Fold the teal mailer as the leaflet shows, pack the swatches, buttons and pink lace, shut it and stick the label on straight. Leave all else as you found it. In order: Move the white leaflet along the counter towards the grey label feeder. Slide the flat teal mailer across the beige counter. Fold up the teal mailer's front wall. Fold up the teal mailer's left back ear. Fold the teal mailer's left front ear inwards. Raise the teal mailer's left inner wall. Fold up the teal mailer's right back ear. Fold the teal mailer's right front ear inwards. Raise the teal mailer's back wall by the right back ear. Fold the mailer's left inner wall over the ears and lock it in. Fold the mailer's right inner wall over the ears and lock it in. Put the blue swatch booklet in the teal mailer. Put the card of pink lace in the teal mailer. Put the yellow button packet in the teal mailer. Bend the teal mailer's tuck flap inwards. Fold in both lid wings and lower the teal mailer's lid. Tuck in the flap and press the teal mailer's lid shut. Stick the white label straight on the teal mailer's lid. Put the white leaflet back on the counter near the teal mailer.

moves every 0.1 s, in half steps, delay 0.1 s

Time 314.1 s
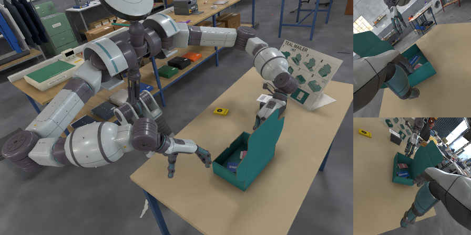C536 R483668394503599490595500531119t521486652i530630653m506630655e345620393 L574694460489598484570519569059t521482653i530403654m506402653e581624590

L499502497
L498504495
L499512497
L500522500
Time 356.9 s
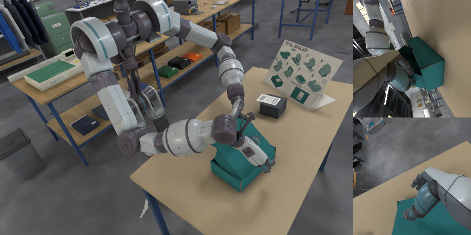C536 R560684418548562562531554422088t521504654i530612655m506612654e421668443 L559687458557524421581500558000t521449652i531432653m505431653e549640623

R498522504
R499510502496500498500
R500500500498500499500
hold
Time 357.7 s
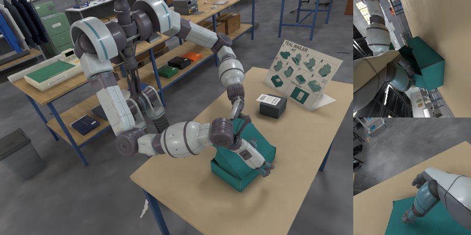C536 R557688417550564558530550419103t521496654i530620655m506620654e416671445 L559687458556524421581500558000t521449652i531432653m505431653e549640623

R466500496502510501500t500505501i500497501m500497500 Lt505486495i499511496m501503499
R473502500502508501500t500502500i500498500m500498500 Lt502495499i499504499m500501500
R481504502501506503500t500504500i500498500 L501502498t500501500i500499500m500499500
R491502500t500509501i500494500m500497500
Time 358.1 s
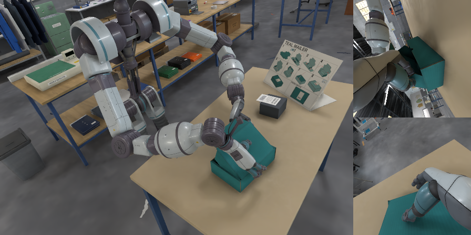C536 R551688417554564555525551418098t522499654i530618655m506618654e411674447 L559687458556524421581500558000t521450652i530431654m506430653e549639623

Rt499514501i500491501m500494500 Li501499500m500499500
R500502500t499496499i500502499m500501500 L499500497t501501500i500499500m500499500
Rt498491498 Lm500499500
Rt497487498 Lt501503500i500497500m500496500
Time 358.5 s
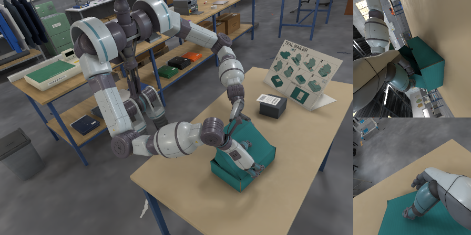C536 R550688417553564555523551418090t523505654i530614655m506616655e410674447 L559687457556524421581500558003t521452652i531430654m506429653e549640623

Rt497491498i500502500 Lt500503500i500498500
hold
hold
Lt500502500i500499500
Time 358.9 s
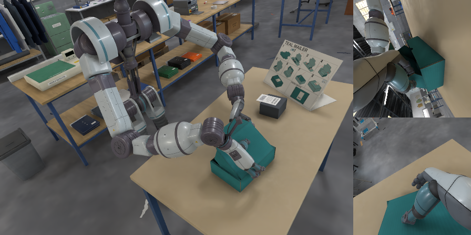C536 R550688417553564555524551418104t521494652i530618655m506618654e410674447 L559687457556524421581500558009t521456652i531427654m506425653e549640623

Rt498500500 Li500498500
Rt498501500 Lt500506501i500495501m500496501
Rt498502501 Lt500506501i499495501
hold
Rt498503501
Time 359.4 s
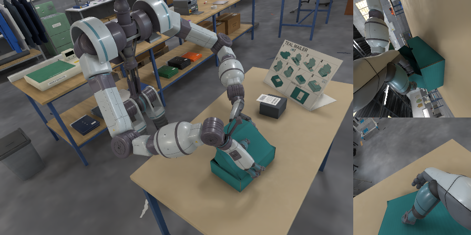C536 R550688417553564555524552418103t521494653i530618655m506618654e410674447 L559687457556524421581500558019t521461653i530423655m506422654e549640623

Li500499500
Rt499504500 L497500501t500502500i500499500m500499500
L489498512t500503500i500498500m500498500
Rt498504500 L479496527i500498500
Rt498503500 L466494545
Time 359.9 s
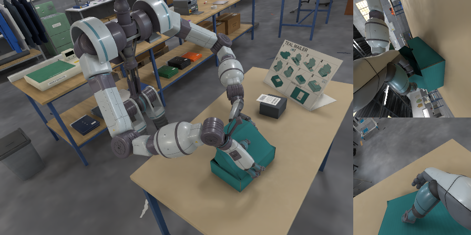C536 R550688417553564555524552418101t522497653i530618655m506618654e410674447 L558687458556525421581500558023t521463653i530421655m506421654e548640624

L456490559501498503500
L460488569504492513500
L466484570507486526500
L470480572509482536500e434518572
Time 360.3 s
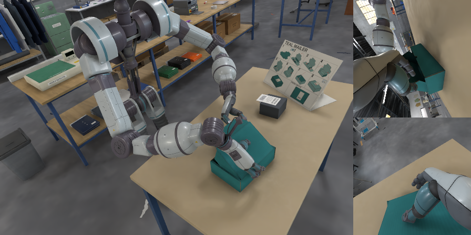C536 R550688417553564555524552418099t522499653i530618655m506618654e410674447 L549685473557531424579504561025t521465653i530420655m506420654e534646642

L472476569508478540500i500499500m500499500e431518564
Rt498501500 L467472535502472544500e406560530
L459468497492464546500t501501500i500499500m500499500e379604490
Rt498500500 L457470474486460545500i500499500m500499500e364622459
